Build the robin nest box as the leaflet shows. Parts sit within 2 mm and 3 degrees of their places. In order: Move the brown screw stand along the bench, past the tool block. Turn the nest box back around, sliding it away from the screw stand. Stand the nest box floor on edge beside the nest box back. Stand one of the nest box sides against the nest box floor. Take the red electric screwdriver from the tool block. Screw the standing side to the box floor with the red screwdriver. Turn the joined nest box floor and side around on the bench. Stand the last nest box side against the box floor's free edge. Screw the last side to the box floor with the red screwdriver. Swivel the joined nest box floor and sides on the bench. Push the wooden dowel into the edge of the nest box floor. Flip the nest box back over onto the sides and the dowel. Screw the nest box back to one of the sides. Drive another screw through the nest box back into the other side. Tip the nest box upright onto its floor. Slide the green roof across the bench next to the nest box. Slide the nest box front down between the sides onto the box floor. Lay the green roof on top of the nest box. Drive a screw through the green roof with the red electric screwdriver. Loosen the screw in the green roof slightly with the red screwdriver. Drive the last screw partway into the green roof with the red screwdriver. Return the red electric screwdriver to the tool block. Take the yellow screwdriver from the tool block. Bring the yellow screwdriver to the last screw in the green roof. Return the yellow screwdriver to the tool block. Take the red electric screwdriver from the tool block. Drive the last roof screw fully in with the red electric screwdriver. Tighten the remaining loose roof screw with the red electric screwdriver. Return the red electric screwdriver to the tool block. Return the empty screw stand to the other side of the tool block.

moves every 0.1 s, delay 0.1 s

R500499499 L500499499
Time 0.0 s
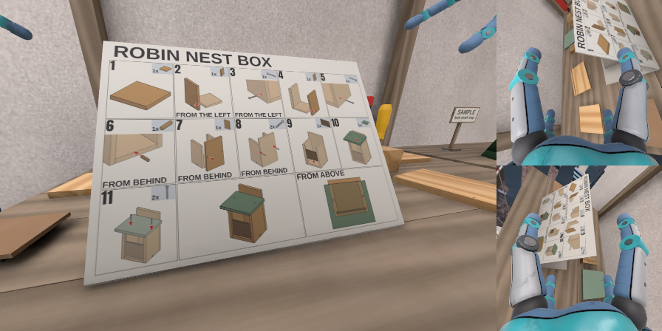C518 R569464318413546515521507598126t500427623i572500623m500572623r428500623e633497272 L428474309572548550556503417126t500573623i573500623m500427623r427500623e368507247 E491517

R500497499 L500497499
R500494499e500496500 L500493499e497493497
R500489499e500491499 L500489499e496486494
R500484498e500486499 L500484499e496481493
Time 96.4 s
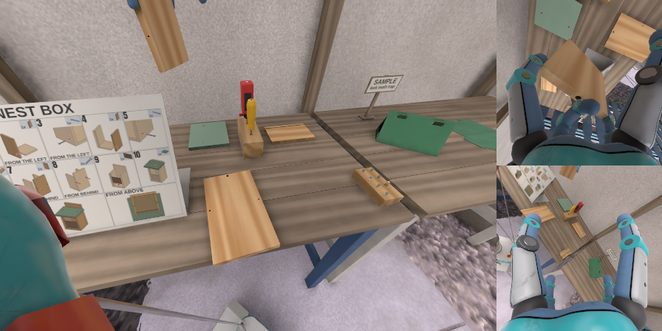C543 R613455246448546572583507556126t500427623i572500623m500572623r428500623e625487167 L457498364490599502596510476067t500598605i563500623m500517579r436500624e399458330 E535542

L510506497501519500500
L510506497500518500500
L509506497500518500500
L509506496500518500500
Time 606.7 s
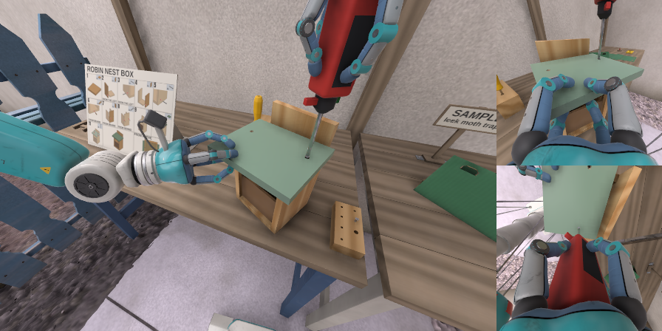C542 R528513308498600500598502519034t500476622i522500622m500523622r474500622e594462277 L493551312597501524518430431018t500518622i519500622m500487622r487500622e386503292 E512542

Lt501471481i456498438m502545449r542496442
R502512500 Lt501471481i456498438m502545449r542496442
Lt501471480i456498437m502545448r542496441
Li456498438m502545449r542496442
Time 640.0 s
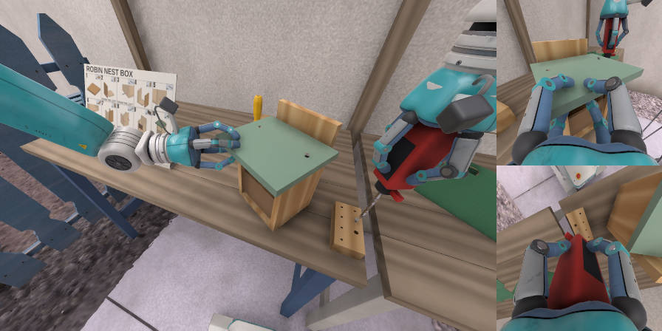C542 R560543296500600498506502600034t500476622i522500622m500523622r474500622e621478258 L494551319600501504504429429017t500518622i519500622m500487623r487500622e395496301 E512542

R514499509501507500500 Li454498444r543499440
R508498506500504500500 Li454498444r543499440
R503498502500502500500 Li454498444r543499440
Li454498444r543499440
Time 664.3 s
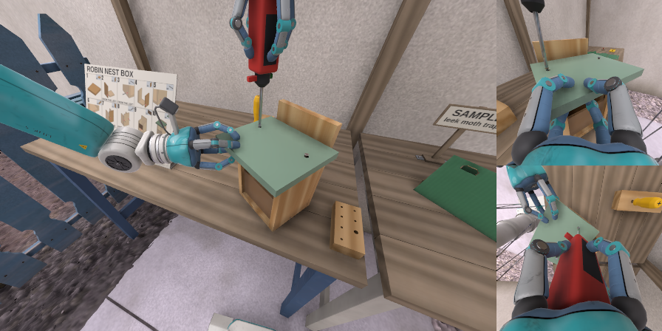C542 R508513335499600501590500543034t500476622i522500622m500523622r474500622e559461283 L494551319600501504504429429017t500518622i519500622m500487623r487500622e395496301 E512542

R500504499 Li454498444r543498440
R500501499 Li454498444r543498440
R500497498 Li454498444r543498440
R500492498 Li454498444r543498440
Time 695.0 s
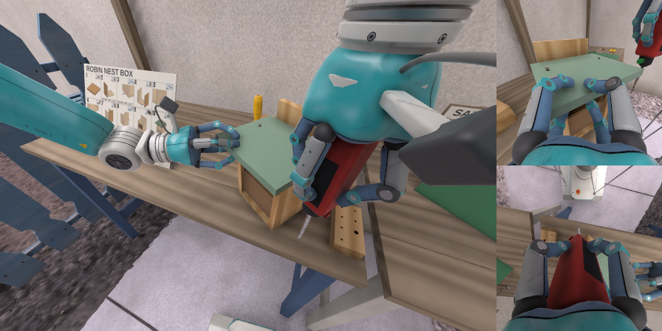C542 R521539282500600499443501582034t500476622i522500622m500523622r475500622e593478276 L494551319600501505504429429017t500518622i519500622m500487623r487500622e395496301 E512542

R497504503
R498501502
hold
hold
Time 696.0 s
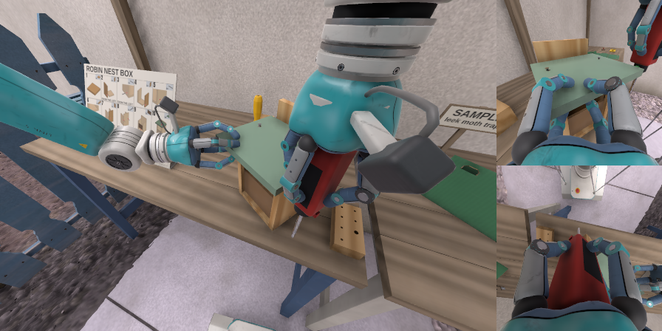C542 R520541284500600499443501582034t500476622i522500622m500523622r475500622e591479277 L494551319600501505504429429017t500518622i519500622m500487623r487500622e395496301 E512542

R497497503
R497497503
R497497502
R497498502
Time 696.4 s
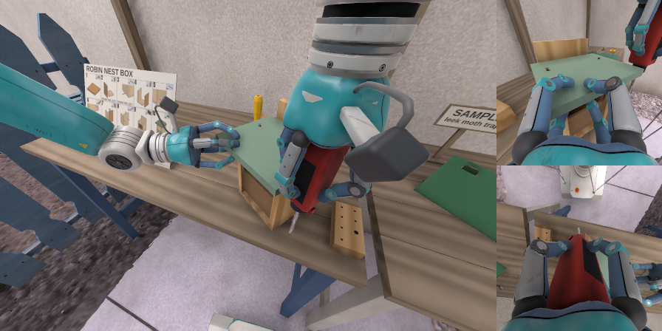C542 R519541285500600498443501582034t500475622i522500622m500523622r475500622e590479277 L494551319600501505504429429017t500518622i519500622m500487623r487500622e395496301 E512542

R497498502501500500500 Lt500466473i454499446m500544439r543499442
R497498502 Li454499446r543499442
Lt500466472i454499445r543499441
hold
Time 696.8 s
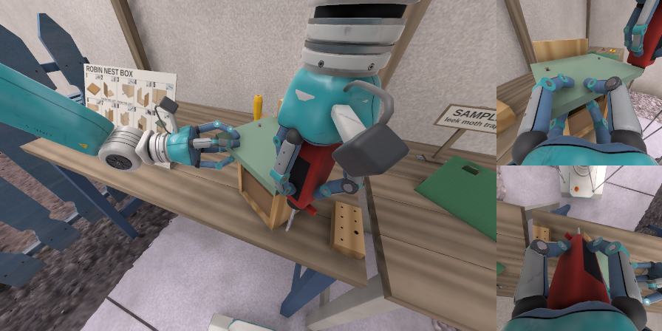C542 R518541286500600499443501582034t500476622i522500622m500523622r475500622e589479278 L494551319600501505504429429017t500518622i519500622m500487623r487500622e395496301 E512542

hold
hold
hold
R501498498
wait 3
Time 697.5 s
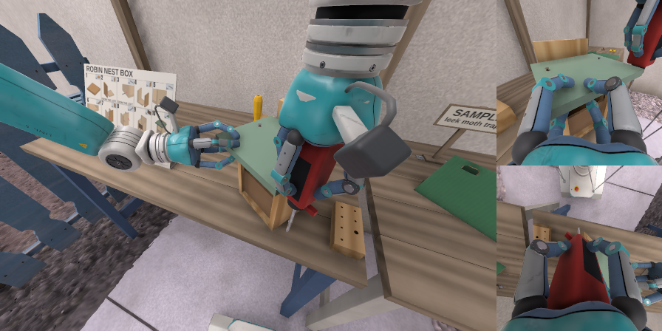C542 R518541286500600499443501582034t500476622i522500622m500523622r475500622e590479277 L494551319600501505504429429017t500518622i519500622m500487623r487500622e395496301 E512542

R501497497
R502497495
R505496492
R506494490
R506485490
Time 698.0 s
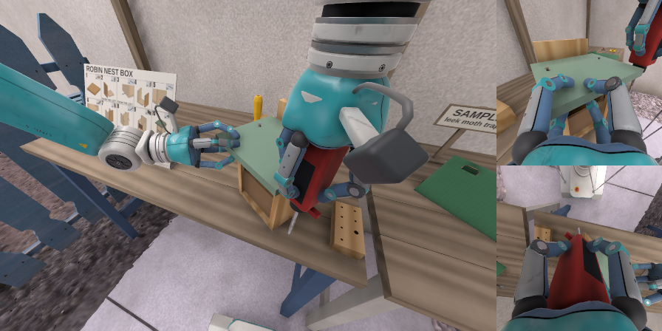C542 R519541284500600499443501582034t500476622i522500622m500523622r475500622e591478277 L494551319600501505504429429017t500518622i519500622m500487623r487500622e395496301 E512542

R506476491
R505467493500502500500
R504463495500506500500
R504464495500510500500
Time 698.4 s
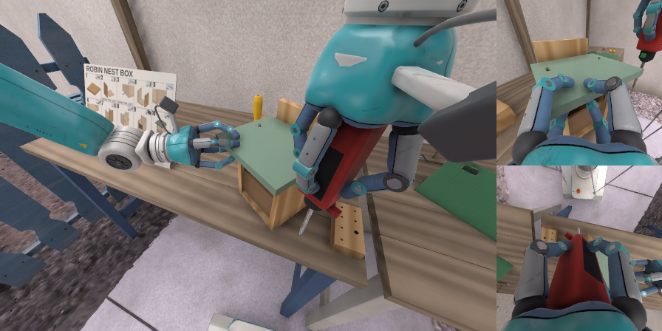C542 R522530281500600499445500584034t500476622i522500622m500523622r475500622e594471276 L494551319600501505504429429017t500518622i519500622m500487623r487500622e395496301 E512542

R505468495500513500500
R507472495500516500500
R508475495500518500500
R507477495500519500500 L499498499
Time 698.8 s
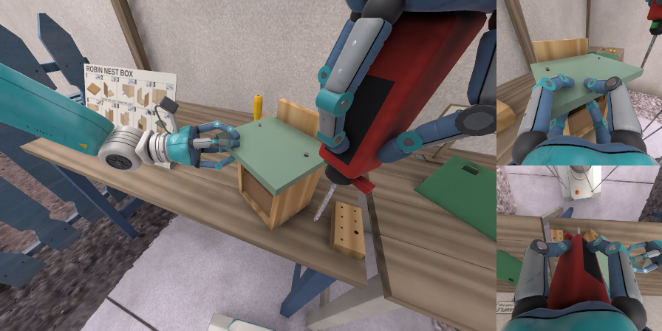C542 R524518279499600499464500593034t500476622i522500622m500523622r475500622e598464275 L494551319600501505504429429017t500518622i519500622m500487623r487500622e395496301 E512542

R507478496499520500500 L498498499500499499500
R508478495500520500500 L495498499t500466473i454499445m500544438r543499441
R508478495500519500500 L493498499500498499500i454499445r543499441
R508479495500519499500 L491498499500497499500
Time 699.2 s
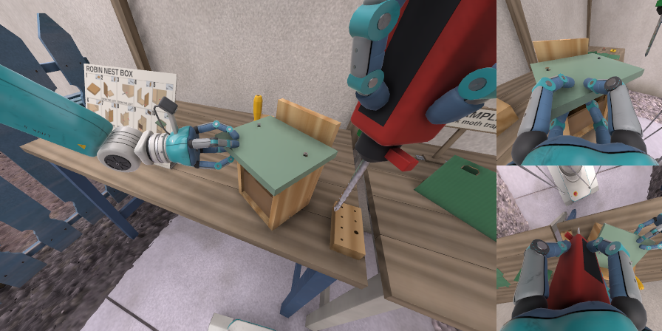C542 R528509278499600499492500600034t500476622i522500622m500523622r475500622e601458273 L493551319600501505505429429017t500518622i519500622m500487623r487500622e394496300 E512542

R509480496500519499500 L489498500500496499500
R513483497500520500500 L487498501500495499500i454499445r543499441
R516486497500520500500 L485498501500494499500
R518488498500519500500 L484498501500494499500
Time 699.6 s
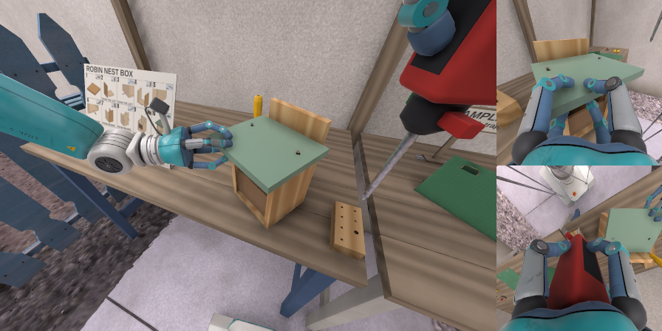C542 R533502277499600499522501598034t500476622i522500622m500523622r475500622e606454269 L489551320599501511509429430017t500518622i519500622m500487623r487500622e390496298 E512542

R519489499500519500500 L483498501500494499500i454499445r543499441
R520490498500519500500 L483498501500493499500i454499445r543499441
R520490498500519500500 L483498500500493499500i454499445r543499441
R520490498500519500500 L483498500500493499500i454499445r543499441
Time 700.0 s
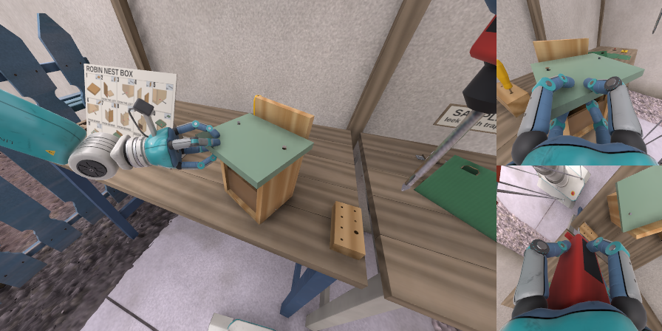C542 R542498276499600500548501588034t500476622i522500622m500523622r475500622e614451263 L482551321598501520515429431017t500518622i519500622m500487623r487500622e384495294 E512542

R520490499500519500500 L483498501500493499500i454499445r543499441
R520490499500520500500 L483498501500493499500i454499445r543499441
R521490499500520500500e515491481 L483498501500493499500i454499445r543499441
R519491499500519499500e515492482 L484498501500494499500i454499445r543499441
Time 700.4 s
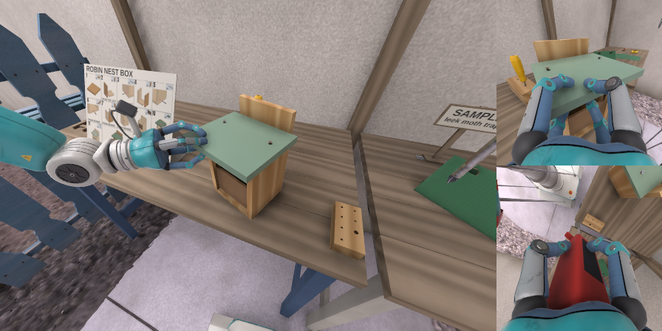C542 R551495276499600500572501570034t500476622i522500622m500523622r475500622e621448255 L475551322596501529521429433017t500518622i519500622m500487623r487500622e379495290 E512542

R519492499500519499500e514494482 L483498501500493499500i454499445r543499441
R520494500500519500500e514496481 L483498501500493499500i454499445r543499441
R521495500500519500500e514497480 L483498501501493499500i454499445r543499441
R521496499500519500500e512498481 L484498501501493499500i454499445r543499441
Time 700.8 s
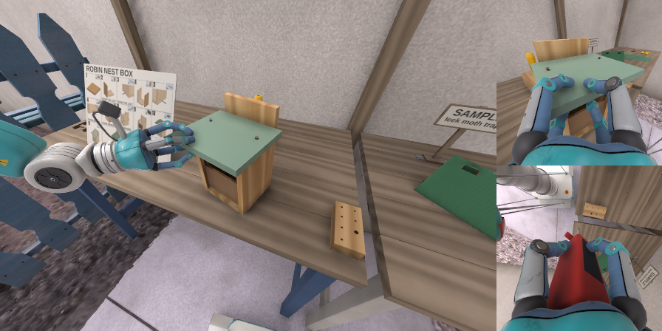C542 R560493277499600500588501547034t500476622i522500622m500523622r475500622e627446246 L469551323593502537527429435017t500518622i519500622m500487623r487500622e375495286 E512542

R521497499500519500500e511498481 L483498501500493499500i454499445r543499441
R520497500500520500500 L483498501500493499500i454499445r543499441
R520498500500520500500 L484498501500493499500i454499445r543499442
R521498500500519500500 L484498502501493499500i454499445r543499442
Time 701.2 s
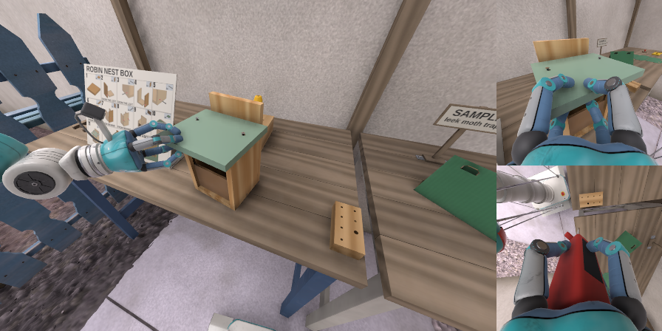C542 R569492277499600500598501519034t500476622i522500622m500523622r475500622e632446238 L462551324589501546533429438017t500518622i519500622m500487623r487500622e371494283 E512542

R521498500500519500500 L485498501501493499500t500467474i454499445r543499442
R520497500500519500500 L486498501500494499500i454499445r543499442
R519497500500519499500 L488498501500495499500i454499445r543499441
R520498500500520499500 L490498501501495499500i454499445r543499442
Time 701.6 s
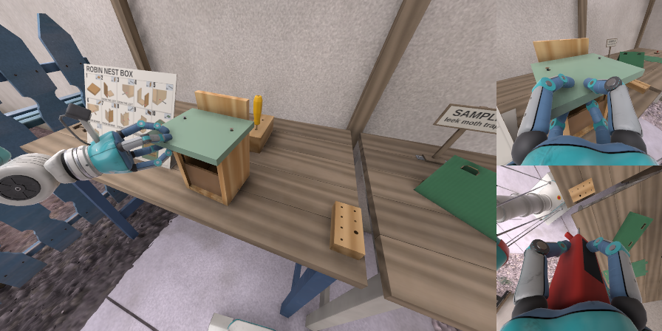C542 R577492277499600500600501494034t500476622i522500622m500523622r475500622e634446232 L457551325585501552538429440017t500518622i519500622m500487623r487500622e369493281 E512542

R521498500500520500500 L492498500501496499500i454499445r543499441
R521498499500519500500 L494498500i454499445r543499442
R522497497500519500500 L497498499500498499500i454499445r543499441
R522497495500519500500 L498498499i454499445r543499442
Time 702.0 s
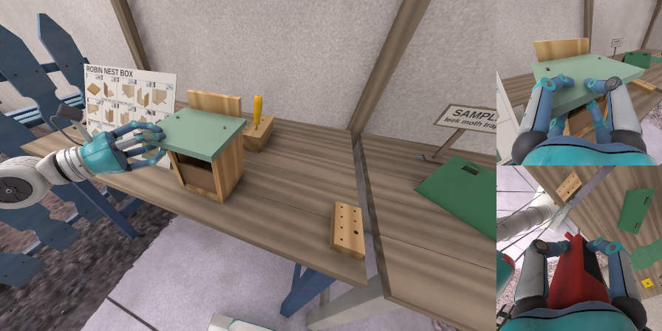C542 R587493277500600500593501462034t500476622i522500622m500523622r475500622e637446223 L454551326583501556540429442017t500518622i519500622m500487623r487500622e368493279 E512542

R522498492501519500500 Li454499445r543499442
R523498491501519500500 Li454499445r543499441
R523497492500519500500 Li454499445r543499441
R523497493500520500500 Li454499445r543499441
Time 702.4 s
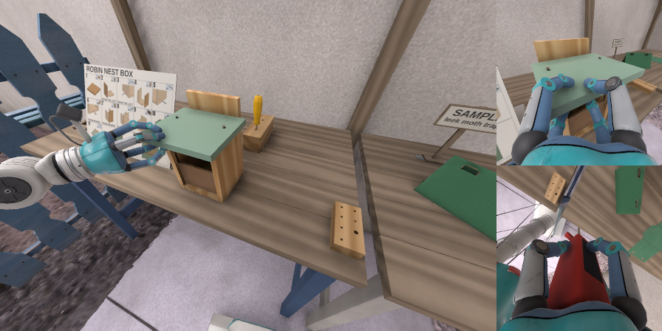C542 R597493274500600501578501437034t500476622i522500622m500523622r475500622e639445213 L453551326582501557541429442017t500518622i519500622m500487623r487500622e368493279 E512542

R523497493500520500500 Li454499445r543499441
R523498493500519500500 Li454499445r543499441
R523498492500519500500 Li454499444r543499441
R522498493500519499500 Li454499444r543499441
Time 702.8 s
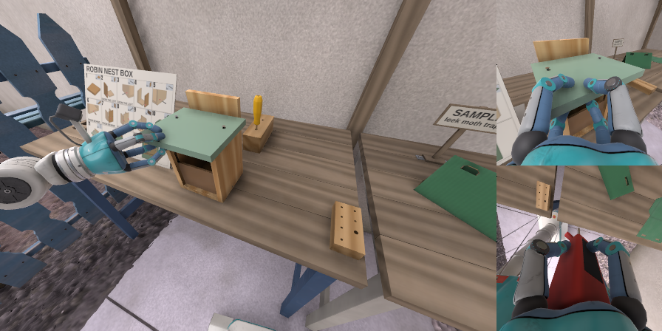C542 R608493271500600501556501417034t500476622i522500622m500523622r475500622e639444204 L453551326582501557541429442017t500518622i519500622m500487623r487500622e368493279 E512542

R522497493500519499500 Li454499444r543499441
R521497493500517500500 Li454499444r543499441
R517497494500514500500 Li454499444r543499441
R512498496500510500500 Li454499444r543499441
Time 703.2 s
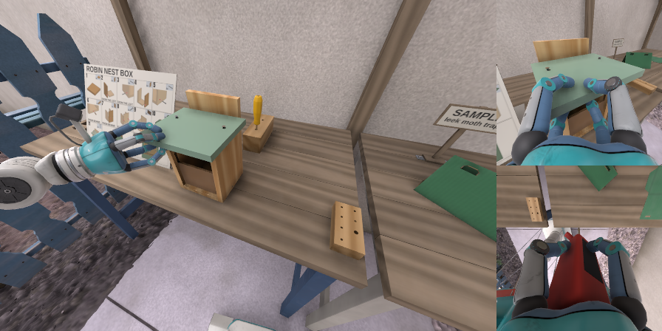C542 R617492268500600501532501405034t500476622i522500622m500523622r475500622e639444198 L453551326582501557541429442017t500518622i519500622m500487623r487500622e368493279 E512542

R508498497500507500500 Li454499444r543499441
Li454499444r543499441
Li454499444r543499441
Li454499444r543499441
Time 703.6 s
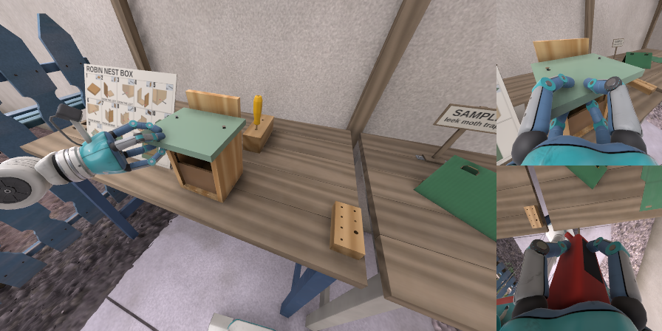C542 R620493268500600501524501403034t500476622i522500622m500523622r475500622e639444197 L453551326582501557541429442017t500518622i519500622m500487623r487500622e368493279 E512542

Li454499444r543499441
Li454499444m500544437r543499441
Li454499444r543499441
Li454499444r543499441
R499497499 Li454499444r543499441
Li454499444r543499441
Li454499444r543499441
Li454499444r543499441
R499498499 Li454499444r543499441
L500498500i454499444r543499441
R499498500 L500498501i454499444r543499441 B499500502
R498498501 L501498502i454499444r543499441 B498500504
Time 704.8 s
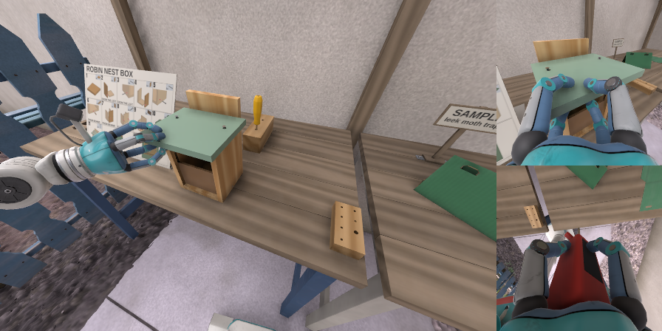C542 R620492268500600501525501403034t500476622i522500622m500523622r475500622e639444197 L454551326582501557541429442017t500518622i519500622m500487623r487500622e368493279 E512542

R498497502 L502498504500500499500i454499444r543499441 B497500508
R497497504500499500500 L503498505t500467475i454499444r543499441 B496500511
R496497505500498500500 L503498505501500499500i454499444r543499441 B495500514
R496497504 L504498506501500499500i454499444r543499441 B494501515
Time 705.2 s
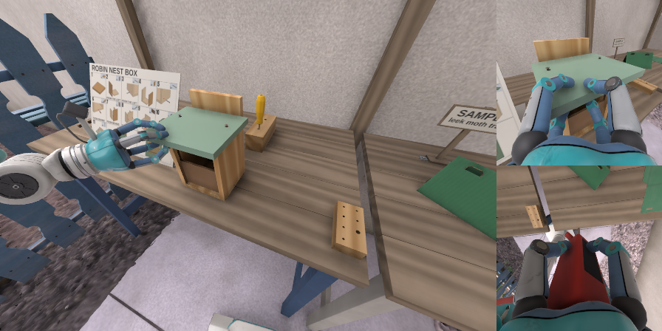C542 R619492269500600501525500403034t500476622i522500622m500523622r475500622e639444198 L455551328583502556540429442017t500518622i519500622m500487623r487500622e369493280 E512542

R496497503500499500500 L506498508500501499500i454499445r543499441 B492501517
R496498502 L509497510500502499500i454499445r543499441 B491502519
R496498501501499500500 L510498510501502499500i454499444r543499441e510501512 B491502521
R496497501 L512497511501502499500i454499444r543499441e512502513 B491503523
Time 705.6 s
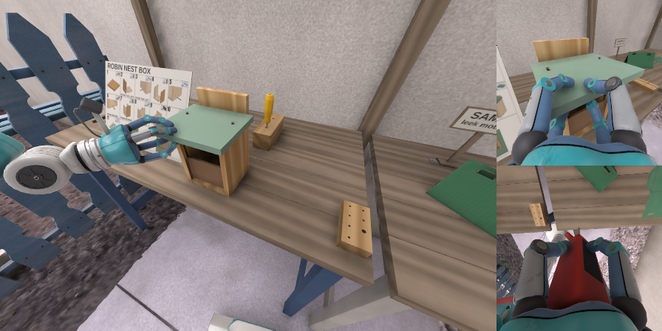C542 R618493272500600500527500404034t500476622i522500622m500523622r475500622e639445201 L458551333584502554539429441017t500518622i519500622m500487623r487500622e371494283 E512542

R495497503500499500500 L513497513500503499500i454499444r543499441e511502511 B490504526
R495497504500499500500 L514497513500503499500i454499444r543499441 B489504529
R495497504500499500500 L514497514500503499500t500464467i454500447m500544442r543500444 B489505532
R495497504500499500500e499497507 L514497513500503499500 B489505534
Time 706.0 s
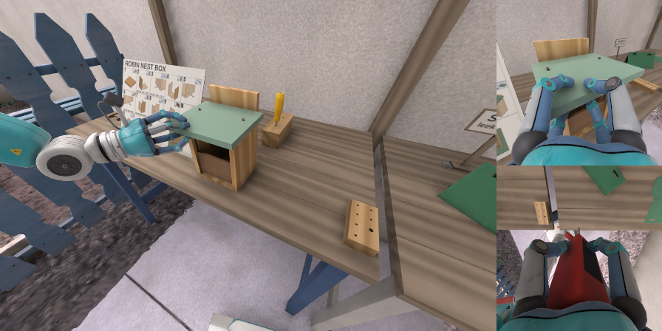C542 R616492274500600501528501404034t500476622i522500622m500523622r475500622e640445205 L466551339587502549536429439017t500518622i519500622m500487623r487500622e378495289 E512542

R495498504500499500500 L515497514501503499500 B488506535
R495498503 L517497514501503499500 B488507537
R496497501500499500500 L517497513500503499500 B489507540
R496497502500498500500 L517497513500503499500 B490508541
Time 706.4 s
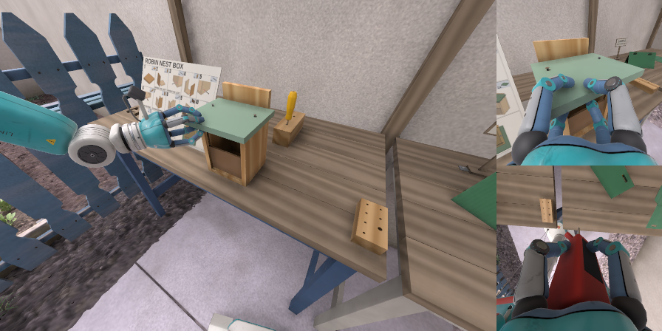C542 R614492276500600500530500405034t500476622i522500622m500523622r475500622e639444208 L473551346590502545533429437017t500517621i519500622m500487623r487500622e384496294 E512542

R496498502 L518497514500504499500 B490509540
R497498500 L520497513501504499500 B491509540
R498497498 L519497511501503499500 B491510541
L519497511500503498500 B492511538
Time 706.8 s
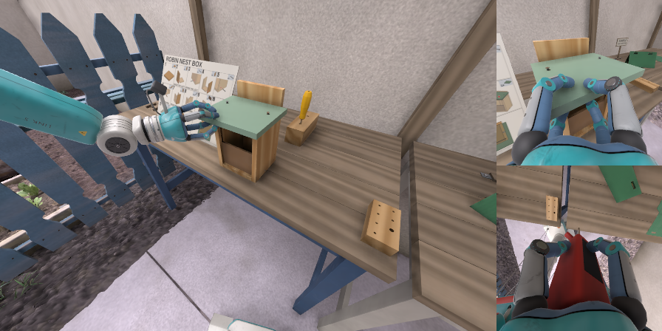C542 R613492277500600500531500405034t500476622i522500622m500523622r475500622e639444209 L481551351592502539529429435017t500518621i519500622m500487623r487500622e393497299 E512542

R499497497 L520497510500504499500 B493511538
L519497509501504499500 B494512536
R500498495501501500500 L519497509500504499500 B495513533
R500498493 L518497507500503499500 B495514530
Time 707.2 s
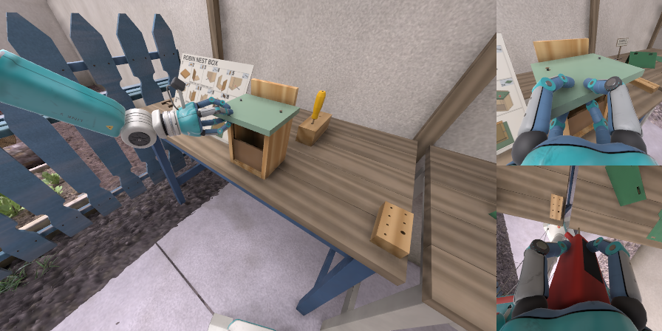C542 R613492276500600500531500405034t500476622i522500622m500523622r475500622e639444208 L489551355594502534525429434017t500518621i519500622m500487623r487500622e400498303 E512542

R500497493500501500500 L517497506500503498500 B496515526
R501497493500502500500 L517498504500503498500 B497515526
R501498495 L515497504501503499500 B498516522
R502498494500502500500 L513497502500502499500 B499516517
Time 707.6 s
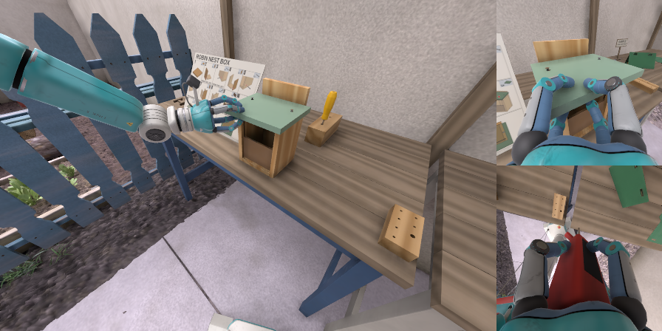C542 R613492274501600501529501404034t500476622i522500622m500523622r475500622e639444205 L497551358596501529521429433017t500518621i519500622m500487623r487500622e409499305 E512542

R502498491 L512498500500502499500 B500517513
R502498490500502500500 L512498499500502499500 B500517509
R503497491500502500500 L514498499500503499500
R503497492 L515498498500503498500 B503518505
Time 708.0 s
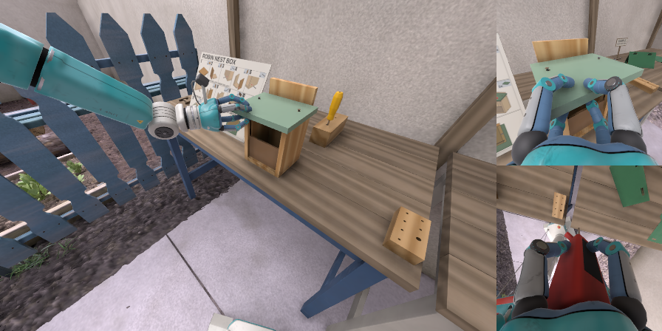C542 R614492271501600501526501403034t500476622i522500622m500523622r475500622e639444202 L502551359597502525519429432017t500518621i519500622m500487623r487500622e415500306 E512542

R502498495 L512498497500503498500 B504518504
R500498497500501500500 L508498496500502499500 B505519501
R500497495 L509498494501502499500 B506519502
L509498493500502499500 B507519502
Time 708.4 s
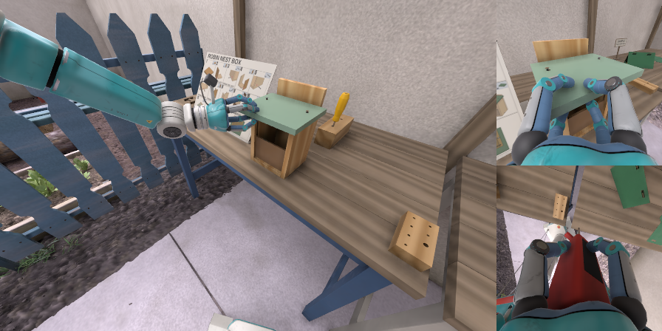C542 R615492269500600501525501403034t500476622i522500622m500523622r475500622e639443200 L507551357597502522517429431017t500518621i519500622m500487623r487500622e418500306 E512542

R500498498 L509498492500503499500 B508520502
R499498499 L509497491 B509520503
R498498501 L508497490500502498500 B509520503
L508497489500503499500 B510521502
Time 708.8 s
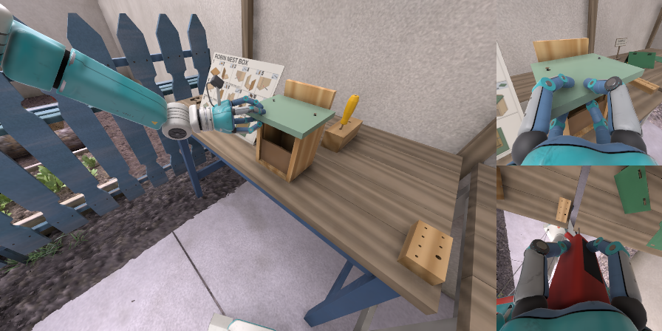C542 R615492269500600501525501403034t500476622i522500622m500523622r475500622e639443199 L510551354598502519515429431017t500518621i519500622m500487623r487500622e420500306 E512542

R498497498 L509497488500503499500 B511521505
R498497499 L510497488500503499500 B512522502
R499498498 L514497487500504498500 B513523499
R499498496500501500500 L516497485500504498500 B514524498
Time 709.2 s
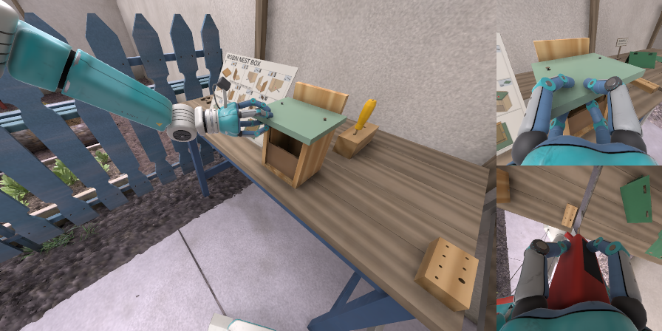C542 R614492269500600501525501403034t500476622i522500622m500523622r475500622e639443200 L516551348599502513510429430017t500518621i519500622m500487623r487500622e422500307 E512542

L517497484500503499500 B514524498
L516498483500503499500 B514525499
R498497499 L515498482500504499500 B515525500
R498498501 L515498481500504499500 B516526501
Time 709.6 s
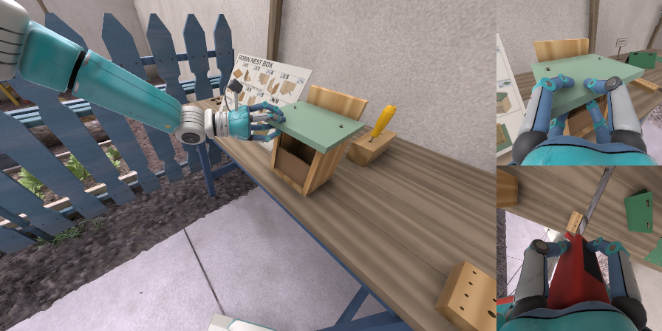C542 R614492269501600501524501403034t500476622i522500622m500523622r475500622e639443198 L522551342600502508507429430017t500518621i519500622m500487623r487500622e425500307 E512542

R498498502 L515498481500504498500e509500500 B516526502
R498498501 L514499481500504498500 B516527502
R498497499 L514498480500504499500 B516528502
R497497500500499500500 L514498479500504499500 B516528503
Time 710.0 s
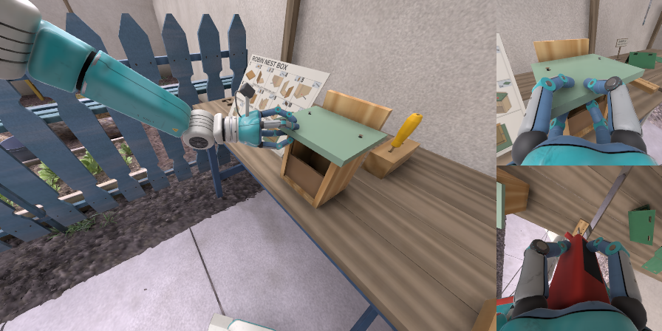C542 R613492270500600501524501403034t500476622i522500622m500523622r475500622e639444199 L528551334600502501502429429017t500518621i519500622m500487623r487500622e428500307 E512542

R497498501 L514498479500504499500 B517529504
R497498501 L513498478500504498500 B517530504
L513498478500504498500 B516530504
R498497499 L513498478500504499500 B516531504
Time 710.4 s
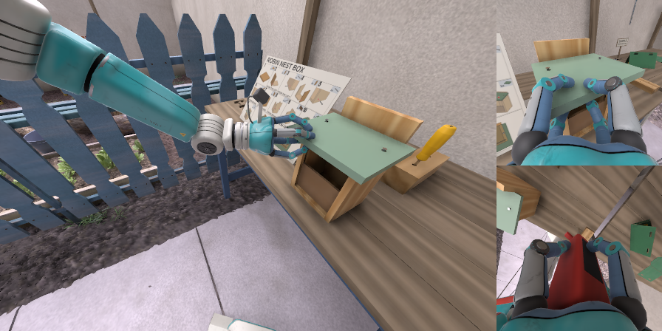C542 R612492270500600500525500403034t500476622i522500622m500523622r475500622e639444202 L534551323600502493496429430017t500518621i519500622m500487623r487500622e431501307 E512542

R498497498 L513498477500504499500 B517532503
R498498499 L513498477500504499500 B516532503
R498498500 L512499478500504499500 B515533503
R498498499 L512499477500504499500 B515534503
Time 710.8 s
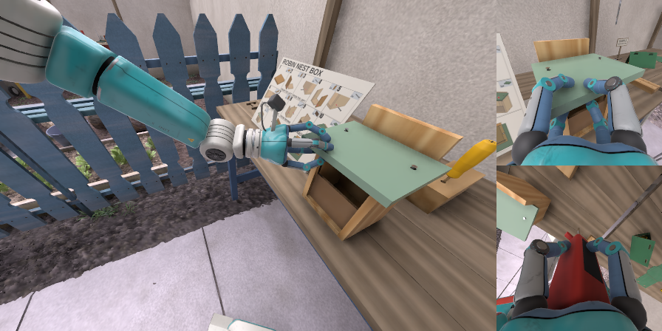C542 R612492271500600500525500403034t500476622i522500622m500523622r475500622e639444203 L540551313599502486491429430017t500518621i519500622m500487623r487500622e435501307 E512542

R498497499 L512498477500504499500 B515534503
R498498499 L511499478499503499500 B515535502
L510499478499503498500 B514536501
R499498498 L510499479500504499500 B513536500
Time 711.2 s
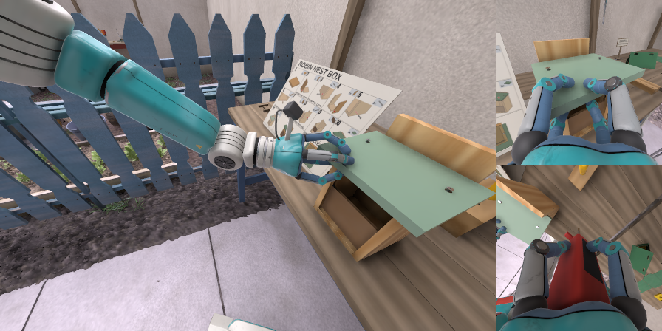C542 R611492271500600501525500403034t500476622i522500622m500523622r475500622e639444203 L545551303598501479487429431017t500518621i519500622m500487623r487500622e438502306 E512542

R499497497 L509499479500504499500 B512537500
R499497497500501500500 L509499480500503499500 B512538499
L508499480500503499500 B511538497
R499498498 L508499481500503499500 B510539496
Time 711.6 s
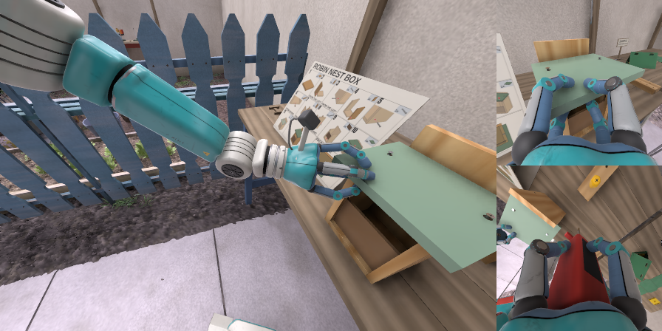C542 R611492270500600500524500403034t500476622i522500622m500523622r475500622e639444203 L548551294596502473482429432017t500518621i519500622m500487623r487500622e441503305 E512542

R499498496 L507499482500503499500 B509540495
R499498495501501500500 L506499483500503499500 B508540494
R500498495 L506499484500503499500 B507541493
L506499484499503499500 B506541491
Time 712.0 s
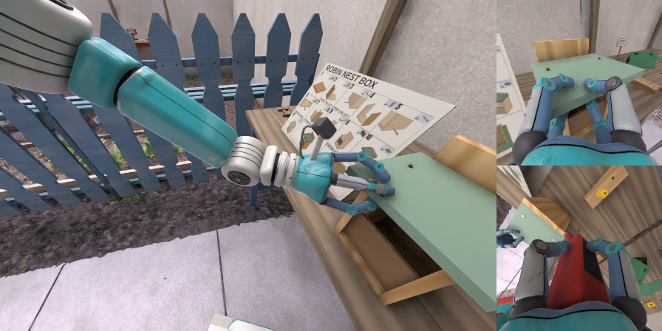C542 R611492269501600501523501403034t500476622i522500622m500523622r475500622e639443201 L550551287595502468479429433017t500518621i519500622m500487623r487500622e444503304 E512542

R500497497 L506499486499502499500 B505542489
R500497496500501500500 L505500487500502499500 B504542488
R500498495 L504500488500502499500 B502543487
R500498496 L503499490500502499500 B501543486
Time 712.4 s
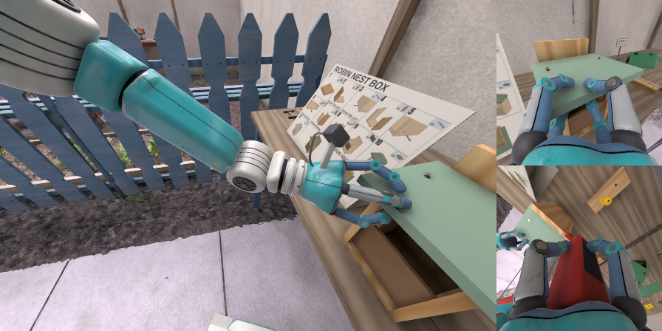C542 R611492268501600501522501402034t500476622i522500622m500523622r475500622e639443200 L552551283594502466477429433017t500518621i519500622m500487623r487500622e445504303 E512542

L503499490 B500543490
R499497500 L500499493499501499500 B500542493
R498497502500499500500
R498498502 L498499498
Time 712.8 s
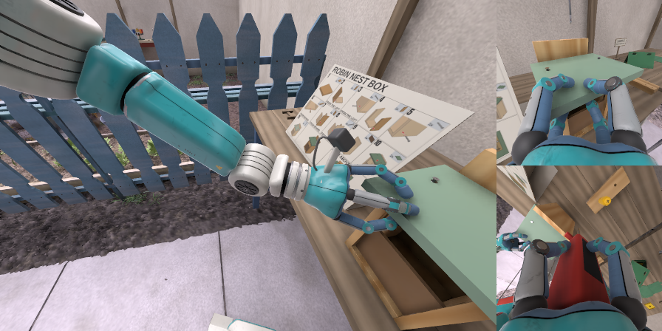C543 R610492268501600501523501403034t500476622i522500622m500523622r475500622e639443201 L552551281594501465476429434017t500518621i519500622m500487623r487500622e446504303 E512542

R499498499
R498497501500499500500 L498499497499500499500
R497497505 L497499499499499499500
R497498506500499500500 L496499501
